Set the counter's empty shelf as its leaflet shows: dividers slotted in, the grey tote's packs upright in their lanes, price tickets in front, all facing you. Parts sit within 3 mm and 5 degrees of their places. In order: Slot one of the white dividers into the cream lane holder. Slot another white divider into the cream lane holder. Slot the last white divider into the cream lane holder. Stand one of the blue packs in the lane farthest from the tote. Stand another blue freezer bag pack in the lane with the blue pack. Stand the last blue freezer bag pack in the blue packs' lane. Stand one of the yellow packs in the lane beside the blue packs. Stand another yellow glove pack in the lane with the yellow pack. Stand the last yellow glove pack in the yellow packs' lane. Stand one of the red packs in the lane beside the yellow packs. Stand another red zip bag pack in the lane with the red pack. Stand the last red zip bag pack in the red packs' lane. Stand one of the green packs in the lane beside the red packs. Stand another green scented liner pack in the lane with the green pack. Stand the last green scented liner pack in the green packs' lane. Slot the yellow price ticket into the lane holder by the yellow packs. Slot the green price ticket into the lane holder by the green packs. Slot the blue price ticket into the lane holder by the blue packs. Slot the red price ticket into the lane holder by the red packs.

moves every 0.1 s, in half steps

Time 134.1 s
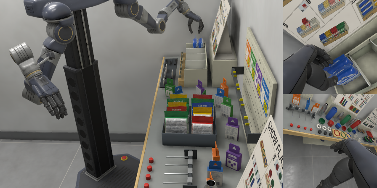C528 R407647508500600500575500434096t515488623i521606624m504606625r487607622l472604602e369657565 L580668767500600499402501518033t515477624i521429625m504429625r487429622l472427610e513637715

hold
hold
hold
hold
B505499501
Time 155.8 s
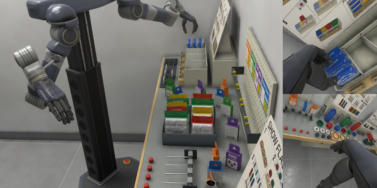C528 R415647498500600500576500435096t515488623i521606624m504606625r487607622l472604602e376657554 L570668768500600500402500522033t515477624i521429625m504429625r488428621l472427609e533621704

L497500470500506500500
L498500440500514500500m500501500r500501500
L498500414500518500500
L498502398500522500500e529536423
L498502392500524502500e525534419
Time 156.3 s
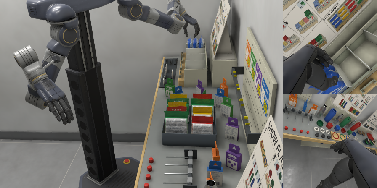C528 R415647498500600500576500435096t515488623i521606624m504606625r487607622l472604602e376657554 L570668747500600500407500537033t515477624i521429625m504430625r488429621l472427609e539629689

L496502390498524502500t500499500l500501500e516536418
L496502390498524502500i500501500e509536421
L496502392498524502500e508524419
L498500394500522500500e529484407
L498500394500522500500t500499500e541452398
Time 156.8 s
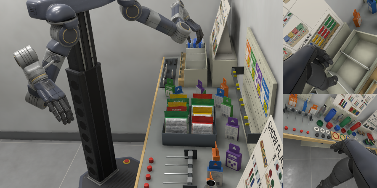C528 R415647498500600500576500435096t515488623i521606624m504606625r487607622l472604602e376657554 L570669717500600502417499556031t515476624i521430625m504430625r488429621l472428609e544634665

L497502388498524502500e531448399
L495504388498526502500e515460402
L496502392498524502500e501472403
L498500394498524502500r500501500l500501500e491476406
L498500392500524502500t500495500i500503500m500501500e485468405
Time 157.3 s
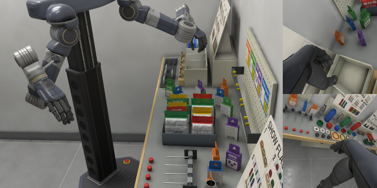C528 R415647498500600500576500435096t515488623i521606624m504606625r487607622l472604602e376657554 L569670686499600502433498574030t515476624i521430625m504430625r488430621l472428609e547625637

L498502392500524502500t500499500i500501500e483450403
L498502392500524502500t500501500e479434408
L496500394500524500500t500502500m500501500e474424412
L496500394498522500500e466426421
L498502394500522502500e453448424
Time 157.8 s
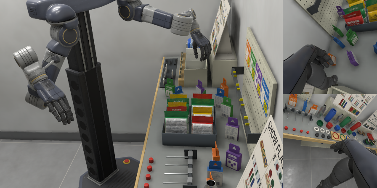C528 R415647498500600500576500435096t515488623i521606624m504606625r487607622l472604602e376657554 L568670658499600502449497586029t515475624i521431625m504431625r488430621l472429609e540607612

L498502394500524502500e441476427
L498500392500524500500t500499500i500501500r500501500l500501500e436488436
L498500392500524500500e434486442
L498500394500522500500
L498502396500522500500
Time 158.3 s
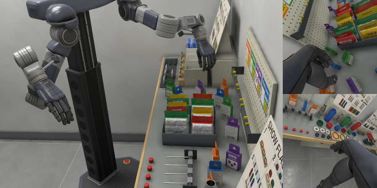C528 R415647498500600500576500435096t515488623i521606624m504606625r487607622l472604602e376657555 L568671628498600504470496595027t515474624i521432625m504431625r488431621l472429609e522602594

L498502396498524500500
L498500394498524500500m500501500e447486471
L498500394500522498500e452484476
L498502396500522498500
L498502396500524500500r500501500l500501500
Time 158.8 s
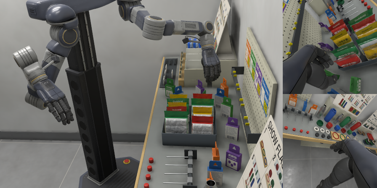C528 R414647498500600500576500435096t515488623i521606624m504606625r487607622l472604602e376657554 L568672594499600505495495600027t515474624i521432625m504432625r488431621l472429609e507600586

L498500396500524500500i500501500e473498491
L498502396500522500500e481496494
L498502396500522500500e490502497
L499500400500522498500e494506499
L498500418498518498500t500495499i500502500m500501500e506504501
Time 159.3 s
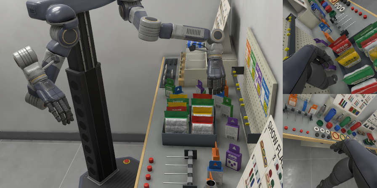C528 R414647498500600500576500435096t515488623i521606624m504606625r487607622l472604602e376657554 L567672567500600506515494599026t515474624i521433625m504432625r488432621l472430609e502601585

L499500442498514500500t499500500i501500500m500499500
L499500472t500500501m500501500
Lt500502500i500499500
Lm500501500
hold
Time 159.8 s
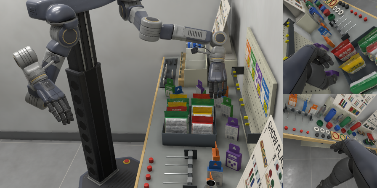C528 R414647498500600500576500435096t515488623i521606624m504606625r487607622l472604602e376657555 L567672559500600505521495598025t515473624i521433625m504433625r488432621l472430609e503601585

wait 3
L503500506
hold
hold
L498498504
hold
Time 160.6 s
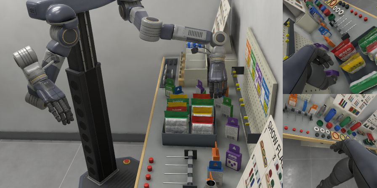C528 R414647498500600500576500435096t515488623i521606624m504606625r487607622l472604602e376657554 L567673559500600505521495598025t515474624i521433625m504433625r488432621l472430609e503601585

Le496512500
Le492540503
Le493560507
L500500502e495568513
Le500566516
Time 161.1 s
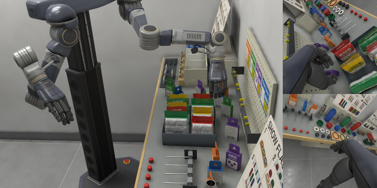C528 R414647498500600500576500435096t515488623i521606624m504606625r487607622l472604602e376657555 L567672559501600505521495598025t515474624i521433625m504433625r488432621l472430609e502613587

Le502560518
Le504556522
Le506556526
Le509554529
Le513550531
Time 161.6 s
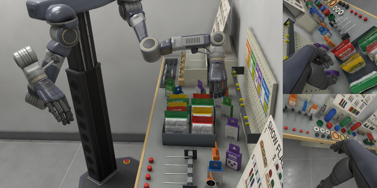C528 R414647498500600500576500435096t515488623i521606624m504606625r487607622l472604602e376657555 L567672559501600506521494598025t515474624i521433625m504433625r488432621l472430609e502629593

Le515546533
Le517544535
Le520540536
Le517530531
hold
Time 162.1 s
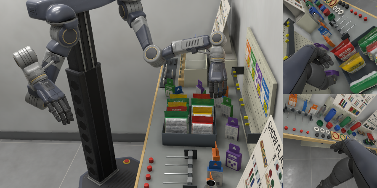C528 R414647498500600500576500435096t515488623i521606624m504606625r487607622l472604602e376657554 L567672559501600506521494598025t515474624i521433625m504433625r488432621l472430609e506640602

hold
L496500502
L480508498498500500500
L459520492494500501500
L449528489492500501500
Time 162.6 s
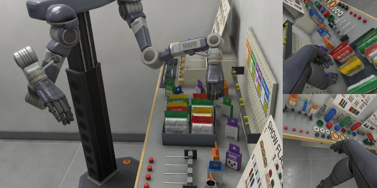C528 R415647498500600500576500435096t515488623i521606624m504606625r487607622l472604602e376657554 L564674558500600504521496598025t515474624i521433625m504433625r488432621l472430609e502643603

L447536489494500501500
L461548492496500500500
L480556498
L492556501498500500500
L498552502
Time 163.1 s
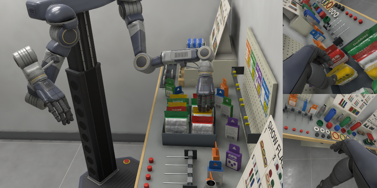C528 R414647498500600500576500435096t515488623i521606624m504606625r487607622l472604602e376657554 L554687556500600500521500598025t515474624i521433625m504433625r488432621l472430609e494651608

L500546504
L500540504
L500536502
L500530502r500503500l500503500
L498518504t501495500i500503500m500501500r500506500l500506500
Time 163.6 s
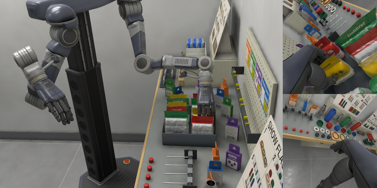C528 R414647498500600500576500435096t515488623i521606624m504606625r487607622l472604602e376657554 L554700555500600500521500598026t515474624i521433625m504433625r488433621l472431609e494653610

L498506504t501491498i500505499m500502499
Lt501489497i500506498m500503499
L500500502i500506498m500503499r500503500l500502500
Lt500492499
L500496502t500493499m500502500
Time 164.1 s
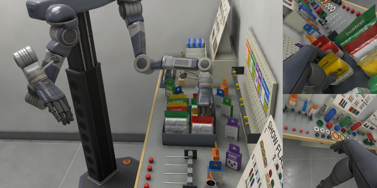C528 R414647498500600500576500435096t515488623i521606624m504606625r487607622l472604602e376657554 L554701555500600500521500598018t516468623i521436624m504435624r488438622l472437609e494653611

L500480502e499492490
L498460502i500505499m500503500r500502500l500501500e499488486
L498442502t500493498l500502500e501488486
L500430504e504484484
L500418502t500492498i500505499m500503499r500502500e508478479
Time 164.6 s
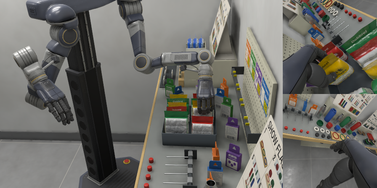C528 R414647498500600500576500435096t515488623i521606624m504606625r487607622l472604602e376657555 L554691555500600500521500598016t516468623i521437624m504436625r488440622l472438609e494651608

L500408500502500500500e512474475
L498404502504500500500l500501500e515468470
L498404502506500499500e517462470
L500420502506500499500t500492498m500503499r500502499e518466474
L500444504i500505499e514474481
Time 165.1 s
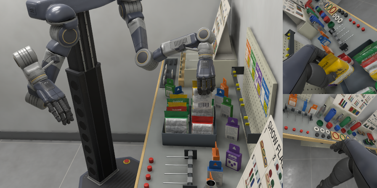C528 R414647497500600500576500435096t515488623i521606624m504606625r487607622l472604602e376657555 L554664555501600503520497598014t516467623i521438625m504437625r488441622l472440609e497642600

L500470504502500500500
Ll500501500
Lt500492498r500502500
hold
L501498508m500503500
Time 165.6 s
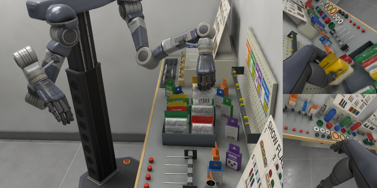C528 R414647498500600500576500435096t515488623i521606624m504606625r487607622l472604602e376657554 L554661555501600504520496598013t516466624i521439625m504438625r487442622l472441609e498641599

L503498532500494500500i499505499
L508498560498488500500t500492498l500501500
L514498585498482500500t500491498i500506499m500503499r500502500
L516498603498476500500
L516498609500476502500i500506498m500503499r500503499l501501500e504522522
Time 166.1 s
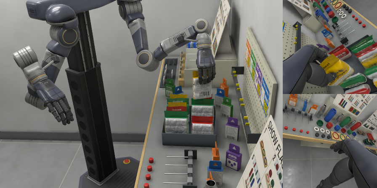C528 R414647498500600500576500435096t515488623i521606624m504606625r487607622l472604602e376657554 L557660570501600503509497600011t516466624i521440625m504439625r487443622l472442609e497646604

L516498607500476502500t500490497i500507498m501504499r500503499l501502500e508514517
L517498593500480500500e503490492
L513498575500484500500l500501500e496452454
L508498568500484500500m500503499e499436444
L510498579500482500500e516436456
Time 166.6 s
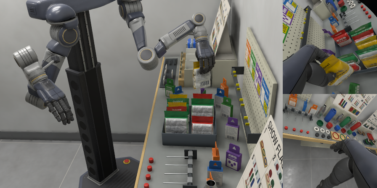C528 R415647498500600500576500435096t515488623i521606624m504606625r487607622l472604602e376657555 L561660597500600502487498599009t515465624i521441625m504441625r487444622l473444609e498640599

L515498599500478500500e537436468
L516498609500476500500l500501500e555440483
L517500611500476500500e566448498
L518498609500476500500t501490497e573452509
L518496609500476500500e580448519
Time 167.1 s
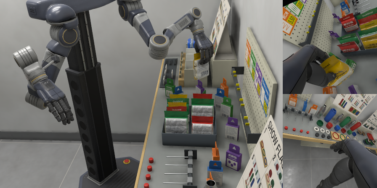C528 R415647498500600500576500435096t515488623i521606624m504606625r487607622l472604602e376657554 L565660626500600500465500594009t515465624i521441625m504441625r487444622l473444609e514625596

L516498609502476500500e583442528
L516498609500476500500r500502500e586436540
L516498609500476500500e585432552
L516500609500476498500e580432563
L516500609500476498500e575428575
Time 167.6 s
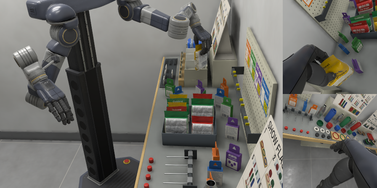C528 R415647498500600500576500435096t515488623i521606624m504606625r487607622l472604602e376657555 L570660656501600499444501583008t515465624i521441625m504441625r487445622l473444609e538607609

L516498609500476500500e566432584
L516496607500476500500e555444589
L514498607502476498500e543470588
L514498607502476498500e532494585
L516498607500474498500e526502586
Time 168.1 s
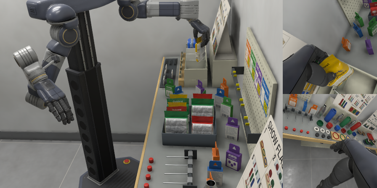C528 R415647498500600500576500435096t515488623i521606624m504606625r487607622l472604602e376657554 L575660686501600499426501568008t516464624i521441625m504441625r487445622l473444609e552595634

L516498607500474498500e518504585
L514498607500476498500e514502585
L514500607500476498500e506504586
L514498605500474498500e502502584
L514498605500474498500e498500581
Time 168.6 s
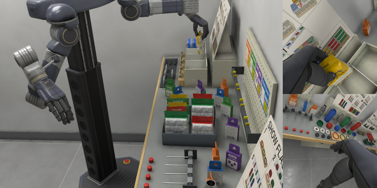C528 R415647498500600500576500435096t515488623i521606624m504606625r487607622l472604602e376657555 L579660713502600499413503550008t516464624i521441625m504441625r487445622l473444609e556596659

Re495504494 L514500605502476498500e491504579
L513500591502478498500e488514569
L511506571502482498500
L506522546502490498500
L502534524500494496500
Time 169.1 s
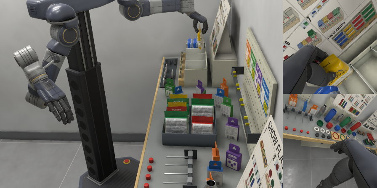C528 R415647498500600500576500435096t515488623i521606624m504606625r487607622l472604602e376657555 L583662737503600499405504532008t516464624i521441625m504441625r487445622l473444609e553599677

L499524508
L498508500
hold
hold
hold
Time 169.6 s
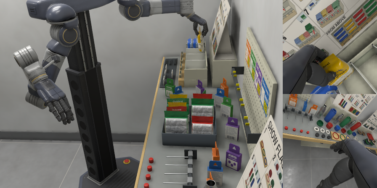C528 R415647498500600500576500435096t515488623i521606624m504606625r487607622l472604602e376657554 L584667739505600499405505530008t516464624i521441625m504441625r487445622l473444609e552602678

hold
L496496500
L494496499
hold
hold
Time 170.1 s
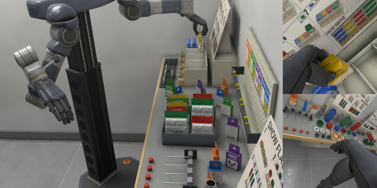C528 R415647498500600500576500435096t515488623i521606624m504606625r487607622l472604602e376657554 L584667739505600499405505530008t516464624i521441625m504441625r487445622l473444609e552601678

hold
hold
hold
hold
hold
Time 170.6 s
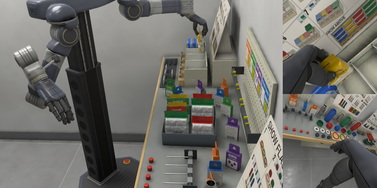C528 R415647498500600500576500435096t515488623i521606624m504606625r487607622l472604602e376657555 L584667739505600499405505530008t516464624i521441625m504441625r487445622l473444609e552601678

hold
hold
L498518500500502498500
L498542500
L500554502500502498500
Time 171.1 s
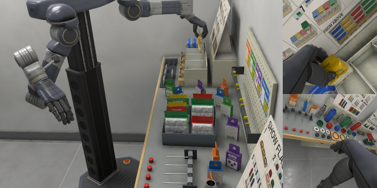C528 R415647498500600500576500435096t515488623i521606624m504606625r487607622l472604602e376657555 L584671739506600499405506531008t516464624i521441625m504442625r487445622l473444609e552604679

L500556502500502496500e491528515
L500554502e491522515
L500548500
L498538498
L498528500502502500500
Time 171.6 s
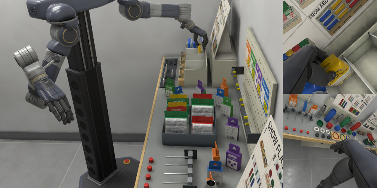C528 R415647498500600500576500435096t515488623i521606624m504606625r487607622l472604602e376657555 L584686739507600498405507532008t516464624i521441625m504442625r487445622l473444609e549612682

L498514500t500495498i499503499m500500499r500498500l500497500
Lt499502500i499498500m500497500r500494500l500493500
Lt499506501i500495501m500495501r501492499l501493500
Lt499506501i500495500m500495501r501492499l500493500
Ll500494500
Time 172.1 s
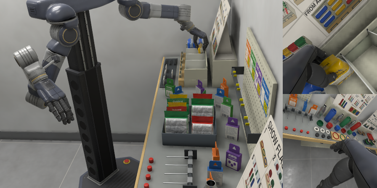C528 R415647498500600500576500435096t515488623i521606624m504606625r487607622l472604602e376657555 L584688739507600499406507532018t515469624i521437626m504437625r488437621l473437609e549613682

hold
hold
Lt500503500i500497500m500497500r500497500l500497500
L496498502i500498500
hold
